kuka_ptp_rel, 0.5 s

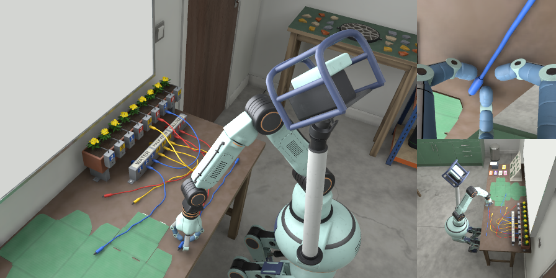R joints -44 24 114 -6 28 -128, 299 343 1, 1 13 -99, -100 7 0, 26, tips 0 -21 133, 18 10 132, -19 10 132. Torso joints 137. Base. Camera -55 1090 1228, 29 -70 -65, -89 -44 8

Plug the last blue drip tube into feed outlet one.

GRIP(10.0)
SET_thumb({thumb_x 0.0, thumb_y 8.9, thumb_z 0.0})
SET_index({index_x -8.8, index_y -5.1, index_z -1.1})
SET_middle({middle_x 7.5, middle_y -3.8, middle_z 0.1})
